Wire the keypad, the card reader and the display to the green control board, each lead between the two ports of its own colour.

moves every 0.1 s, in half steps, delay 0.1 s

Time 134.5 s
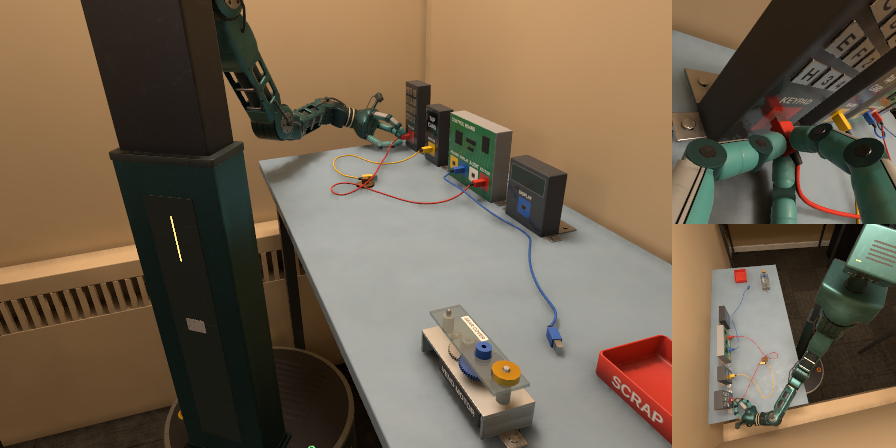C526 R538606604582524448453479415009t500491650i512507652m486508653e453580561

R493500496500500504500t500491502i505503501m496502500
R485500493499500506500
R478500491497500508500t500499500i501501500
R473500490496500510500t500504500i497498500m503498500
R478500493497500508500t500506500i495497500m505497500
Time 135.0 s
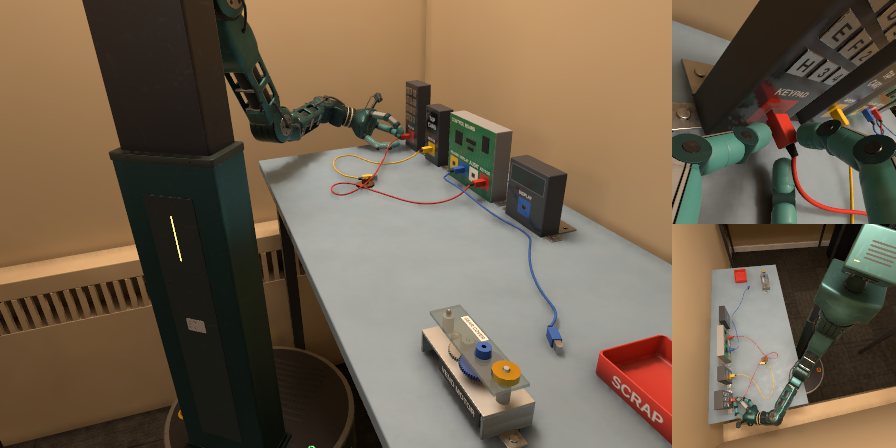C526 R536607603581527448453476415023t500480653i517510653m483510653e452581559

R489500495499502506500t500506500
R495500497t500506500i495497500m505497500
Rt500506500i495497500m505497500
Rt500501500i495497500m506497500
Ri495497499m506496499
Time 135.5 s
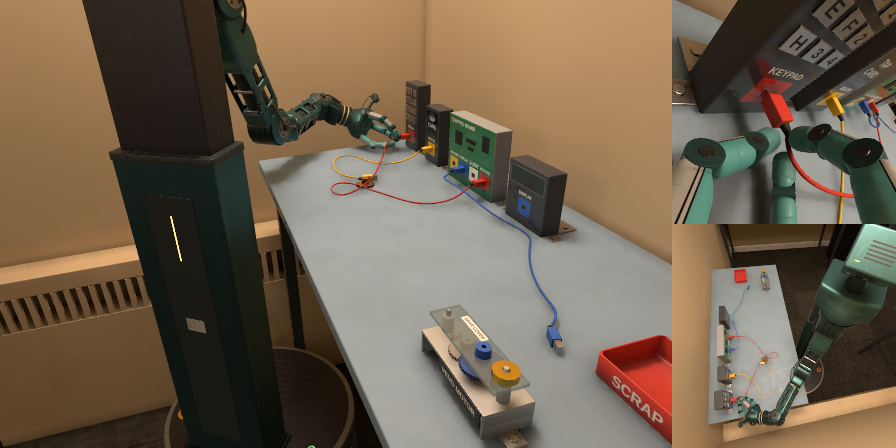C526 R533607602579530447454473415008t500489653i511506653m488507653e450582557

Ri494496499m507496499
Ri494496499m508496499
R510500504i493496499m503498498
R519500507i492495498
R527498510t500504498i493496496m509495495
